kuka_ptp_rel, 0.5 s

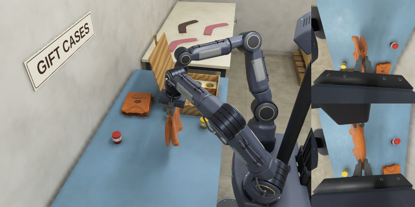R joints -5 21 19 83 -22 75 -64, 487 -129 322, 14 13 -98, 99 -1 14, 6. L joints -16 35 31 74 -32 79 -43, 486 -18 321, 13 -14 -98, 99 -1 14, 7. Torso joints 510. Base. Camera 280 912 1113, 22 -76 -61, -97 -25 -5

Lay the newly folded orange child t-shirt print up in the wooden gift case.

R: PTP_REL {A1 0.07, A2 0.06, A3 0.07, A4 -0.13, A5 0.10, A6 0.15, A7 -0.41}
R: GRIP(4.4)
L: PTP_REL {A1 -0.07, A2 0.05, A3 -0.02, A4 -0.05, A5 -0.02, A6 0.03, A7 0.03}
L: GRIP(4.0)
SET_base({forward 0.0, left -22.2, turn_left -0.01})
